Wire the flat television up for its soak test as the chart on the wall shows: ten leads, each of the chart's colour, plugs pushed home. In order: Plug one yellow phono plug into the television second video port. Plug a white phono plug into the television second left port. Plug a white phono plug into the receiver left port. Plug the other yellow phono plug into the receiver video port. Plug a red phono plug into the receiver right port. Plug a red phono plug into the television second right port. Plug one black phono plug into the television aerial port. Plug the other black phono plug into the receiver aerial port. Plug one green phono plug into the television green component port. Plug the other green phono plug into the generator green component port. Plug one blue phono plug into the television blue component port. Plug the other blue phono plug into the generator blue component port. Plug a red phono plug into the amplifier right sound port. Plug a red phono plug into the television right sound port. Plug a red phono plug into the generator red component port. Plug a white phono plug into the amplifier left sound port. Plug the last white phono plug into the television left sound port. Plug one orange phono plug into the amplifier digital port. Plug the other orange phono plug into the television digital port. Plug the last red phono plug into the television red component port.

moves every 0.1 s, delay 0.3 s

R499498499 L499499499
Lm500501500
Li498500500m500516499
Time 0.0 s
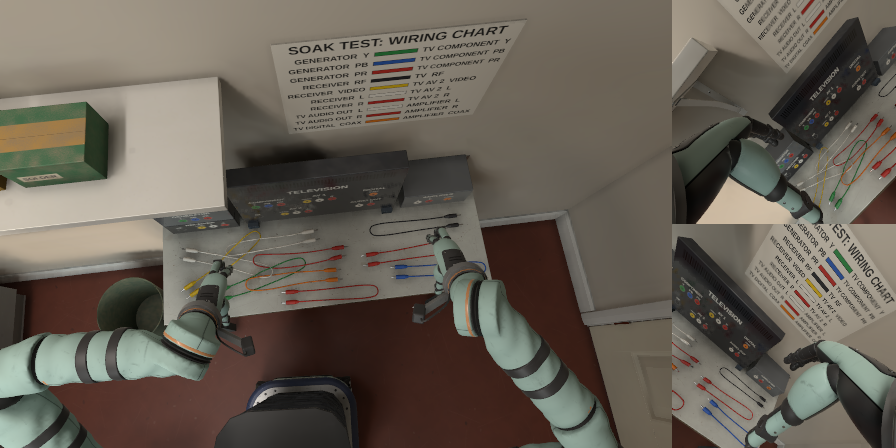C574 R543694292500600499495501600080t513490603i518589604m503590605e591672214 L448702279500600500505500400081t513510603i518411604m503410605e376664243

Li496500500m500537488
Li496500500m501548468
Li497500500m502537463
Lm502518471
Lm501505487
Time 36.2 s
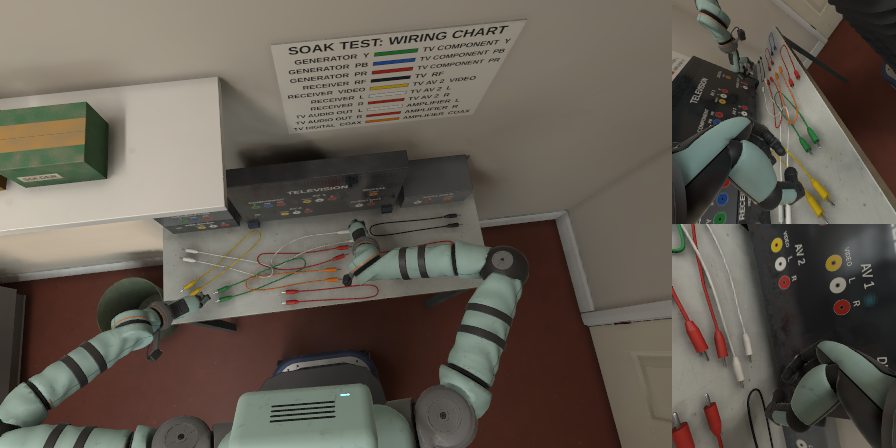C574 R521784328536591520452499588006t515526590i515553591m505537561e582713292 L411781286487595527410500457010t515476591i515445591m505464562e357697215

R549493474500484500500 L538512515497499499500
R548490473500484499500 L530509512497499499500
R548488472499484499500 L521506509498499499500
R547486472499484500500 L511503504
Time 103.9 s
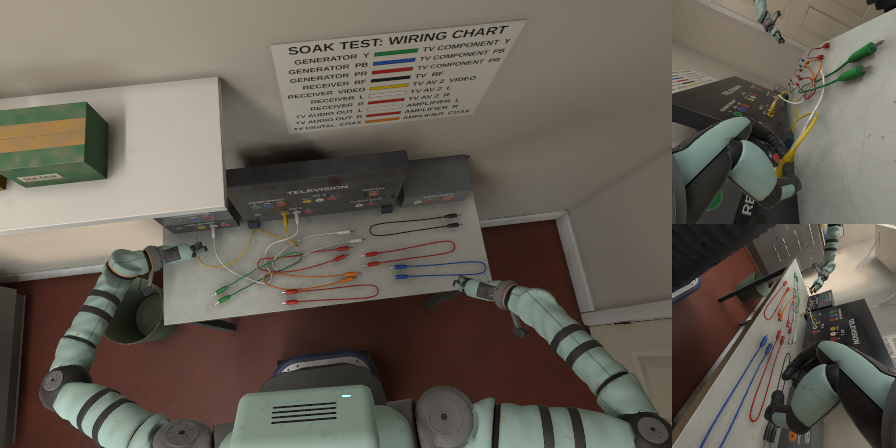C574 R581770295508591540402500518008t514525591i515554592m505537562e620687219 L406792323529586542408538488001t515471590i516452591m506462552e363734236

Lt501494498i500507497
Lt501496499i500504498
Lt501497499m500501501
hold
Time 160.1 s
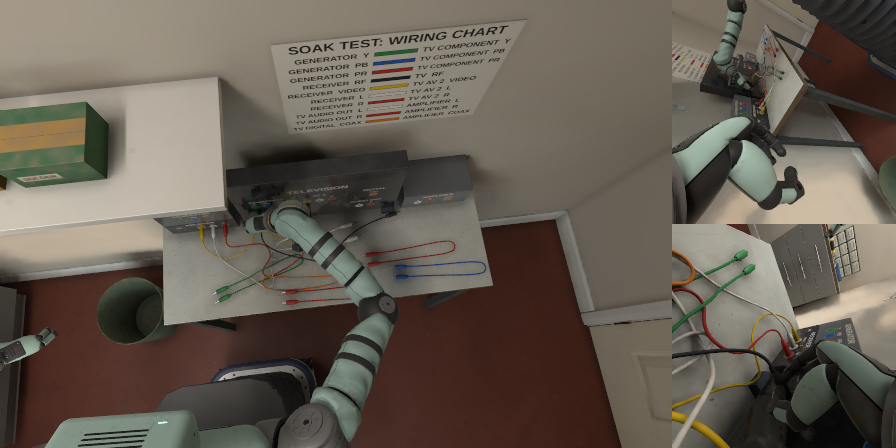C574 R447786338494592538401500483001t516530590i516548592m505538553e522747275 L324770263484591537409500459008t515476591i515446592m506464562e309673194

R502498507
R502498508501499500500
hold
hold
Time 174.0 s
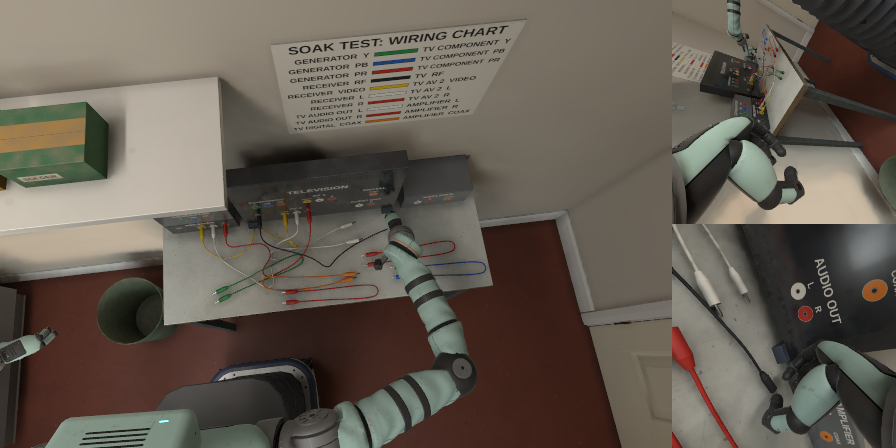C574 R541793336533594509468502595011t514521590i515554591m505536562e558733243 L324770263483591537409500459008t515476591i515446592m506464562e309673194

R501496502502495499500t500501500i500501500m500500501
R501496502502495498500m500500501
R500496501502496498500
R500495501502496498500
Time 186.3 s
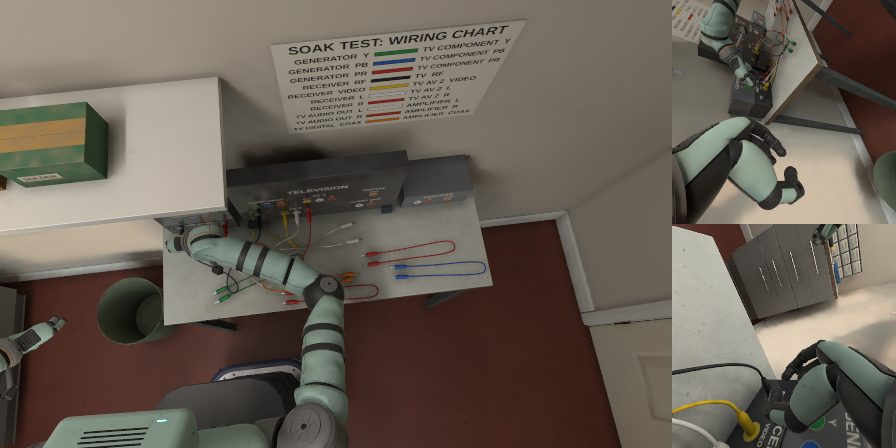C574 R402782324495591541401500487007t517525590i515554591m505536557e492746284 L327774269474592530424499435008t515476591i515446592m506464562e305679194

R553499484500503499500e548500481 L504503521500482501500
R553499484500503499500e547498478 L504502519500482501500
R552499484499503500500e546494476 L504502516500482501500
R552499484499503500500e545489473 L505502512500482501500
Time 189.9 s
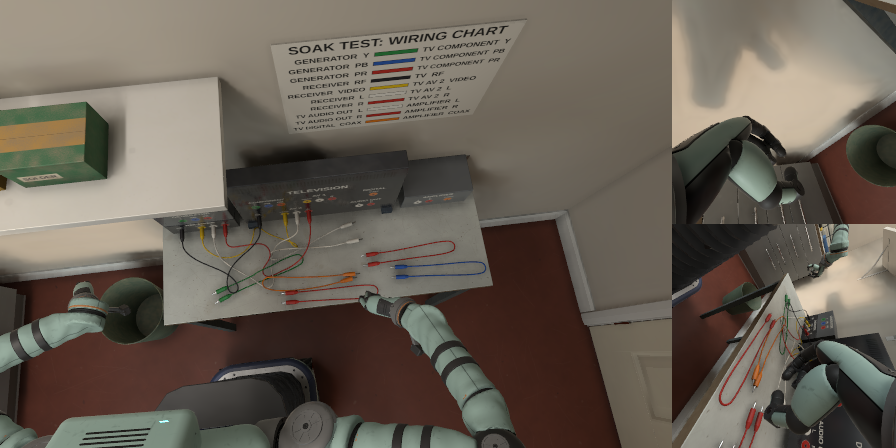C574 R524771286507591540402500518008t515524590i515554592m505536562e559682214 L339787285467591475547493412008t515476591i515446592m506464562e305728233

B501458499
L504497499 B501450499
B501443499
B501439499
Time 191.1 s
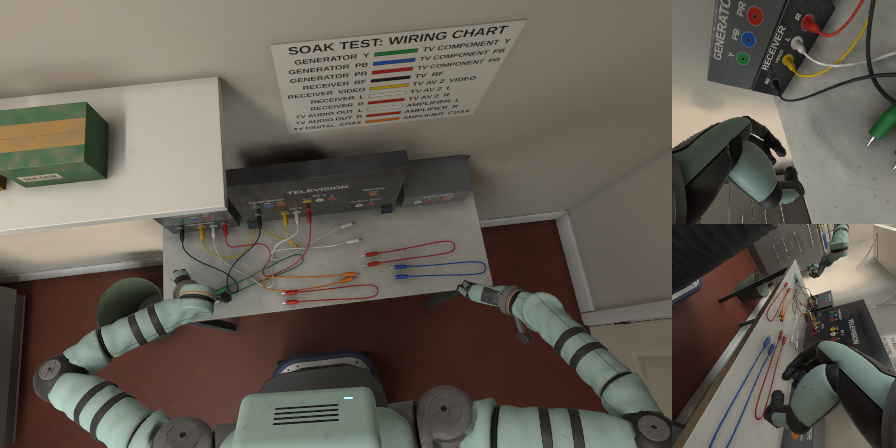C574 R590771294507591540402499519008t515524590i515554592m505536562e627682221 L405787293467591475547493412008t515476591i515446592m506464562e373728242

B500481499
B500491500
hold
hold
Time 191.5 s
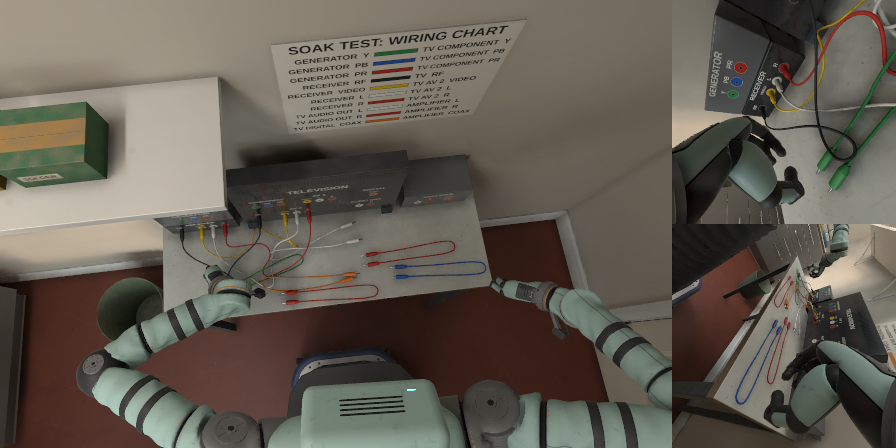C574 R605771295507591540402499519008t515524590i515554592m505536562e639682222 L420787295466591475547493412008t515476591i515446592m506464562e384727244

hold
hold
hold
hold
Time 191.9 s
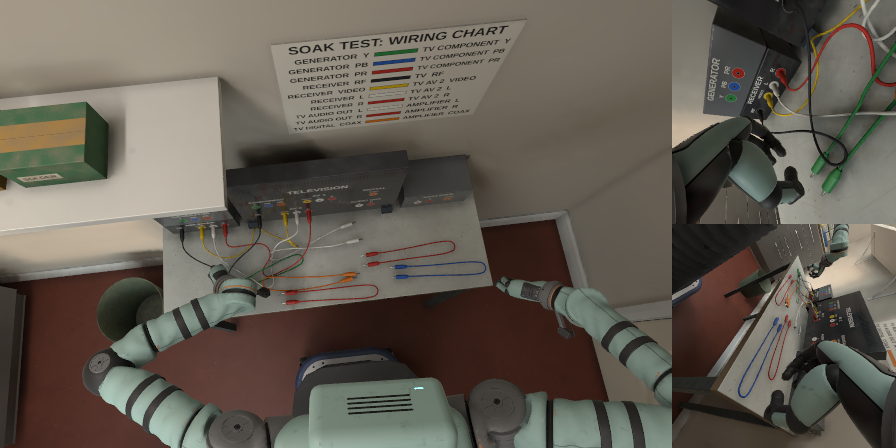C574 R606770295508591540402500519008t515524590i515554592m505536562e641682223 L421787295467591475547493412008t515476591i515446592m506464562e387727244

hold
hold
L499505498
L499510496
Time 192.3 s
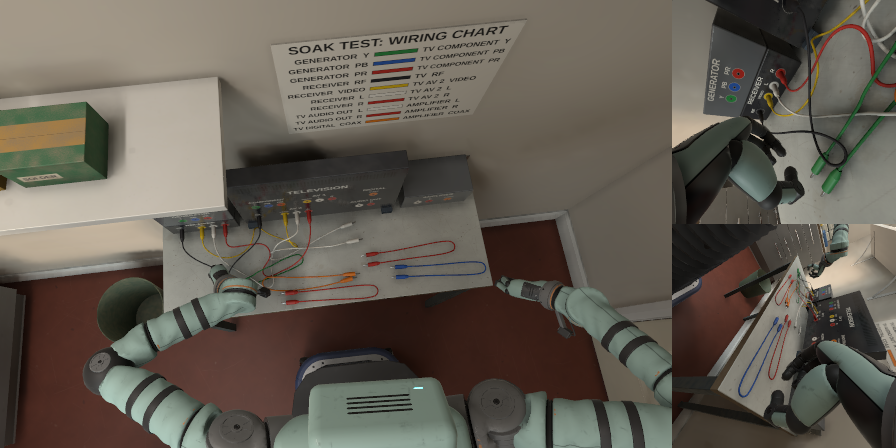C574 R607771295507591540402500519008t515524590i515554592m505536562e641682223 L422787295467591475547493412008t515476591i515446592m506464562e387728244

L499507497500499500500
hold
hold
hold
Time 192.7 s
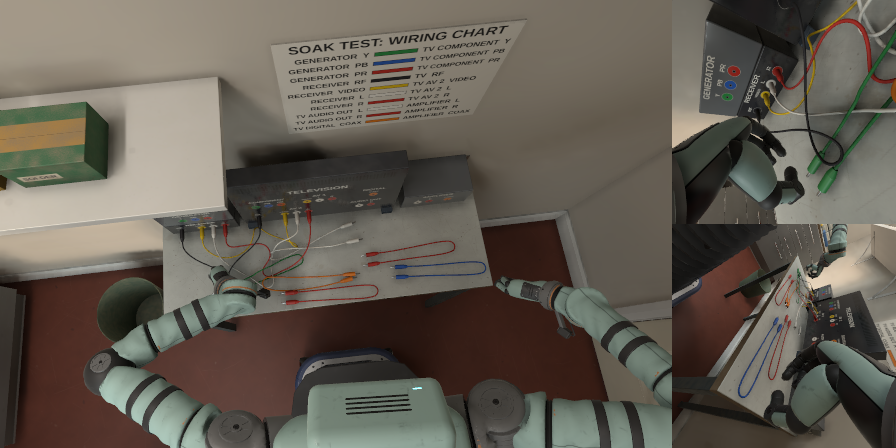C574 R606771295507591540402500519008t515524590i515554592m505536562e641682223 L421790295467591475547493412008t515476591i515446592m506464562e387729244

L499510498501503500500
L499521499501506500500
L498521501
L497517504500502499500
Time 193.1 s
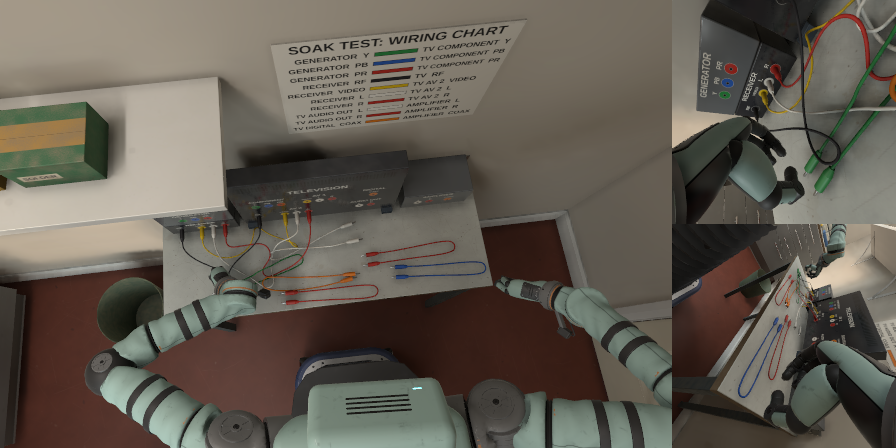C574 R606771295507591540402500519008t515524590i515554592m505536562e641682223 L421791295467591475547493412008t515476591i515446592m506464562e387729244

L496509507
L494502510
L495503510
L497505506
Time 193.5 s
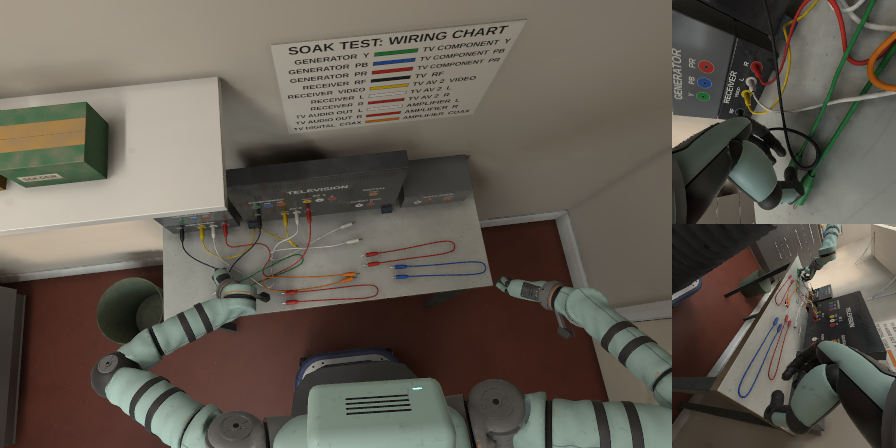C574 R606771295507591540402500519008t515524590i515554592m505536562e641682223 L420800297466591477542493410008t515476591i515446592m506464562e388734242

L498503502
hold
hold
Lt500498500i500501501
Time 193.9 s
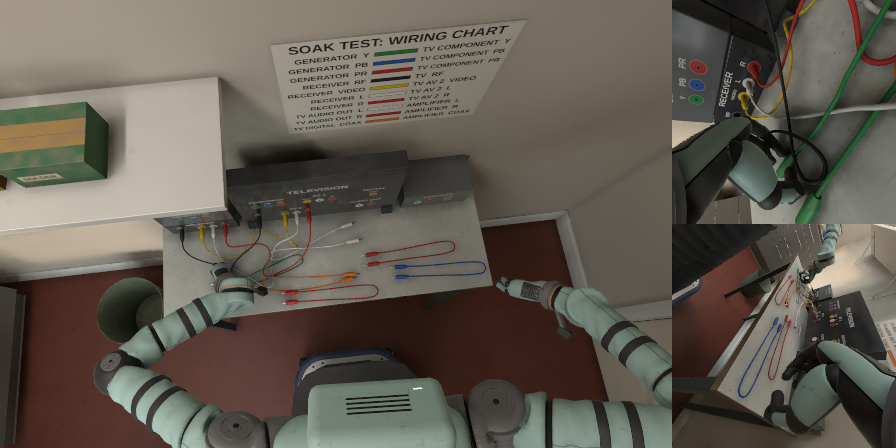C574 R606771295507591540402500519008t515524590i515554592m505536562e641682223 L418802300466591477542493409008t515476591i515447591m506464562e388735243

Lt500496500i500504501
Lt500496500
L500501498500500500500t500496500i500504501
Lt500502500i501504501
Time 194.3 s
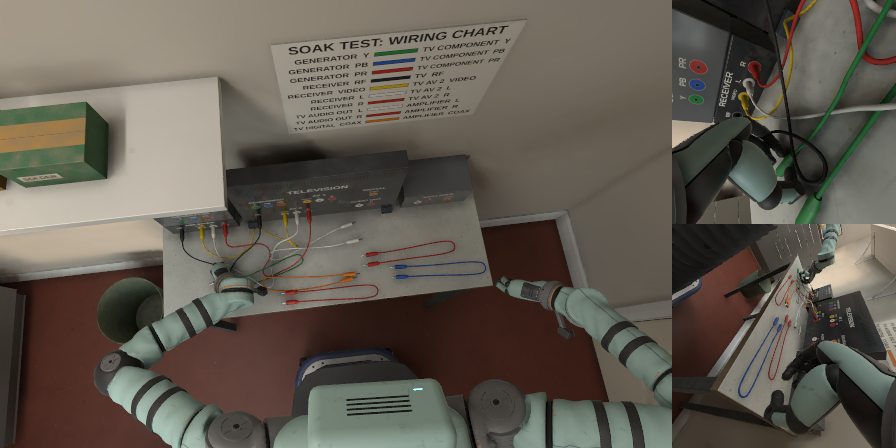C574 R606771295507591540402500519008t515524590i515554592m505536562e641682223 L418802300466591478542493409007t515475591i515448591m506464562e388735243

Lt500499498i500502499
Lt500495497i501506497m500500498
Lt501491496i502508496m500500497
L500499498
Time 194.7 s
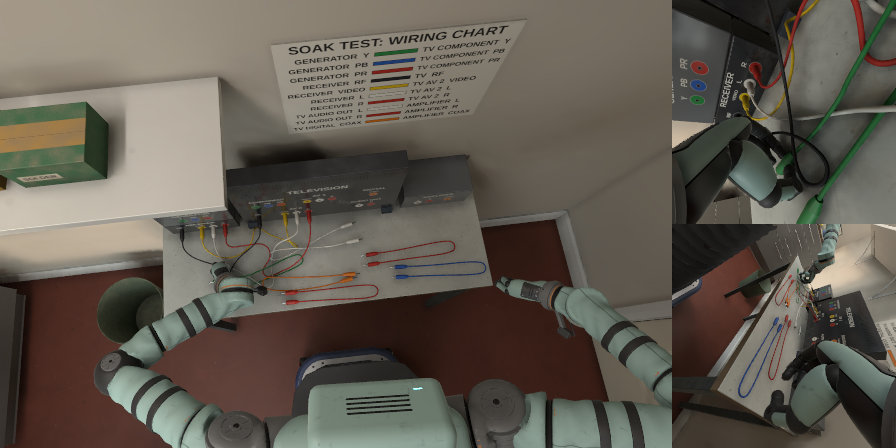C574 R606771295507591540402500519008t515524590i515554592m505536562e641682223 L418802300466591478542494409004t515474591i515451592m506464562e388735243

L501492498i501507497m500500497
L501485498t501493497i501508496m500500497
L500481499t500495498i500506497
L499482499t500497499i500504498m500500497
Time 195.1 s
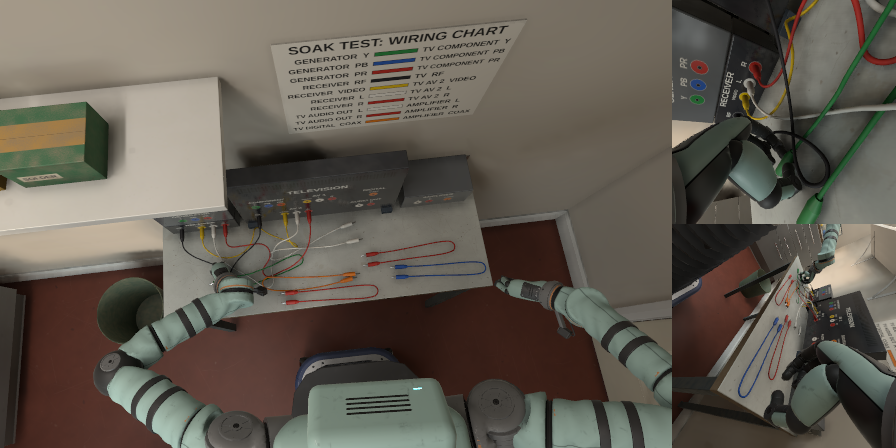C574 R606771295507591540402500519008t515524590i515554592m505536562e641682223 L418801300466591478542493409001t515471589i517452591m506464559e388735243

L500489499
hold
Lm500499499
hold
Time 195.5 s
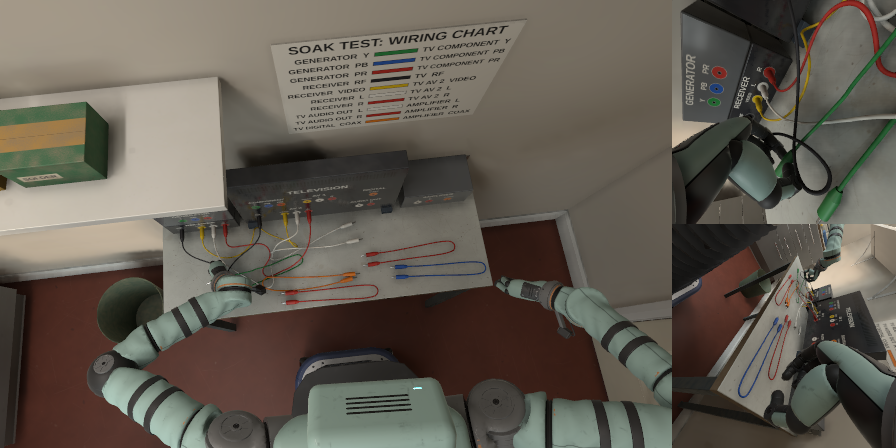C574 R606771295507591540402500519008t515524590i515554592m505536562e641682223 L418794300466591478542494409001t515472590i515452591m506464556e387731243

L499496499
L500486499
L501476500500501500500
L504474502500507500500
L507476505500513500500
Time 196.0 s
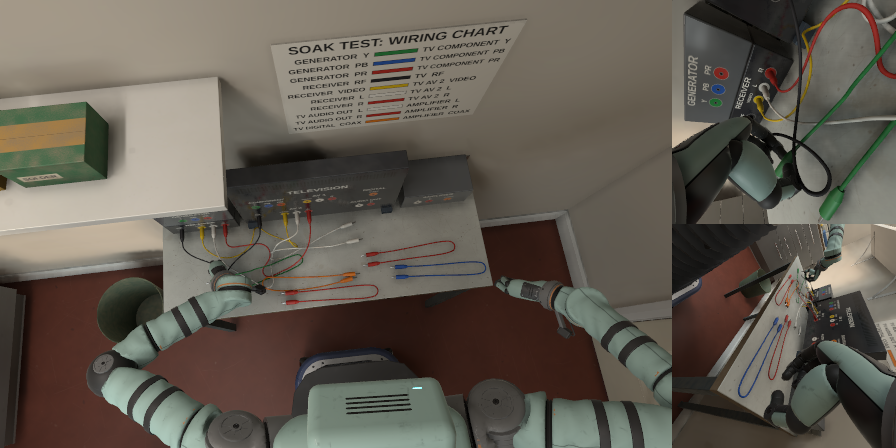C574 R606771295507591540402500519008t515524590i515554592m505536562e641682223 L418794300466591478542493409002t515472590i515452591m506463554e387731243

L509481507500516499500
L510487507501517499500
L510492507501518499500
L510494507500518499500
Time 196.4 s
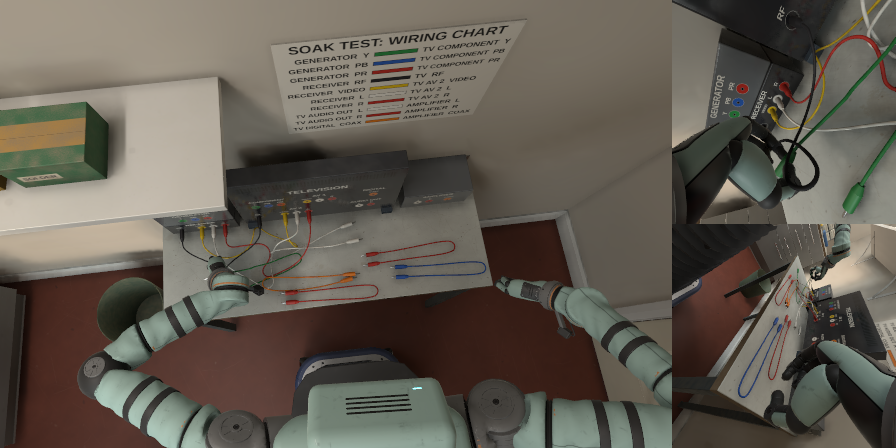C574 R606771295507591540402500519008t515524590i515554592m505536562e641682223 L420784301464591481532493406002t515472590i515452591m506463554e385725242

L510495507500518499500t500496499
L509496507501518499500
L509497507501518499500
L510498507501518499500m500500499
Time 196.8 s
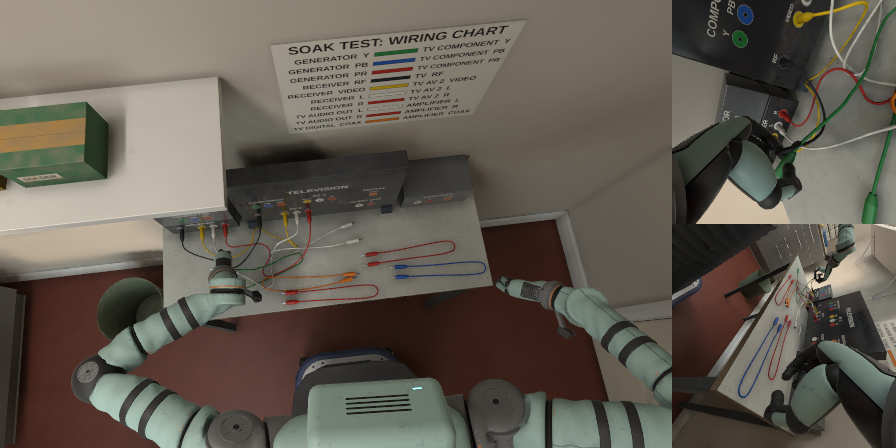C574 R606771295507591540402500519008t515524590i515554592m505536562e641682223 L425780305461592492505494400002t515472590i515452591m506463554e384723241

L510498507501518499500e498494498
L509497507501518499500
L509496507501518499500t500495498i501505498
L509495506500518498500t500494497i501506497
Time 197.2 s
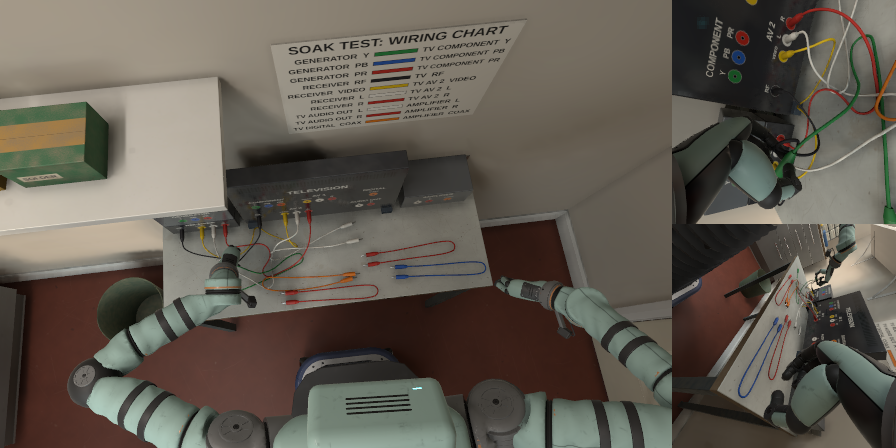C574 R606771295507591540402500519008t515524590i515554592m505536562e641682223 L429779309461592504477494403002t515472590i515452591m506463554e384722239

L509494506500518498500i501507497m500499499
L509493506501518499500t501493497i502508496
L509492506501518499500t501492497
L509491506501518499500
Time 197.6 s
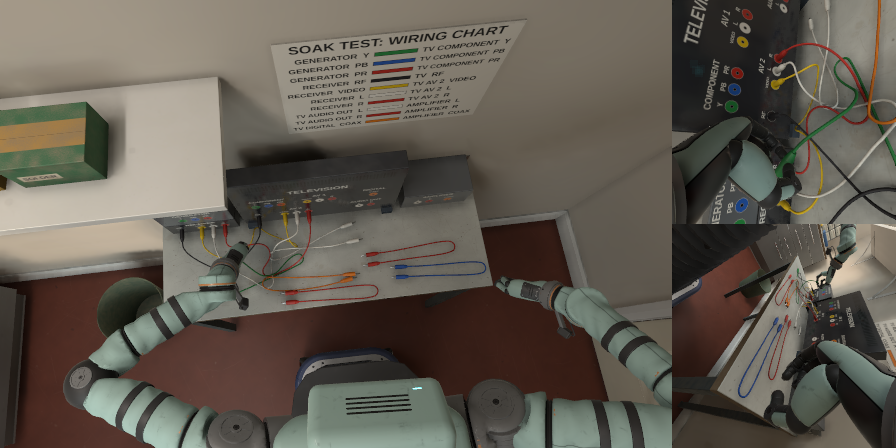C574 R606771295507591540402500519008t515524590i515554592m505536562e641682223 L434778313465593515451495413002t515472590i515452592m506463553e383719239

L509490507501518499500t501493497
L509489507500518499500t501492496i500508495
L509489507500518499500
L510489507501518499500
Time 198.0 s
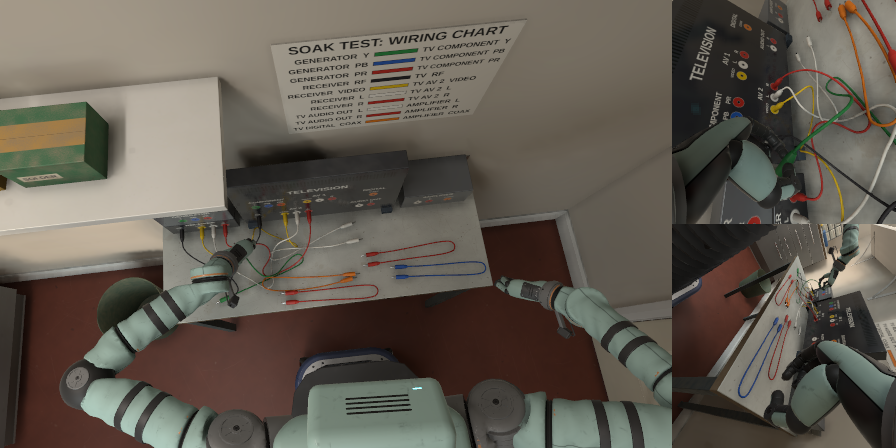C574 R606771295507591540402500519008t515524590i515554592m505536562e641682223 L438775317472593524429497430002t515471590i517452592m506462553e383716239

L510488507501518499500
L510488507500518499500
L510488507500518500500
L510489508501517500500
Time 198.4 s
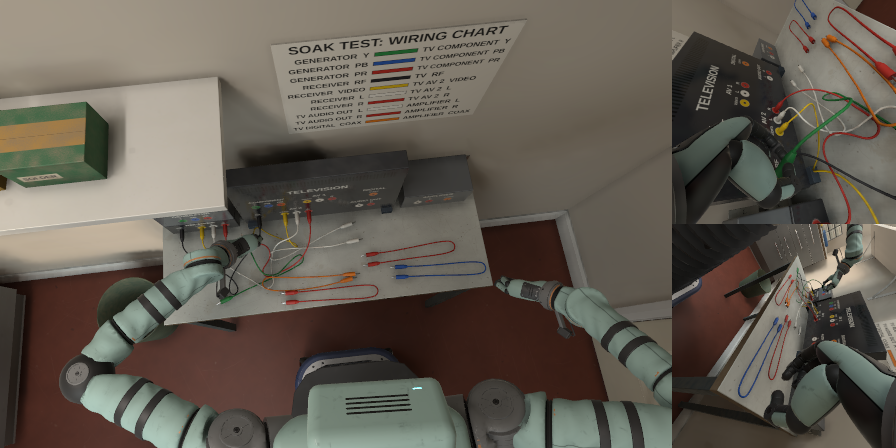C574 R606771295507591540402500519008t515524590i515554592m505536562e641682223 L443771320481593532412498452002t515471590i515452592m506462553e384714242

L508492511501515499500
L507495513501513499500
L503499516501508500500
L499503516
